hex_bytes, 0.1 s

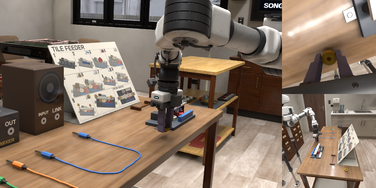R 94 337 1028, -1 100 0, 65 1 76, 29. Base. Camera 373, 1 22 98, 100 -5 0

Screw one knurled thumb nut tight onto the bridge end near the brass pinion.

8848C870B80180265CFFD800800800
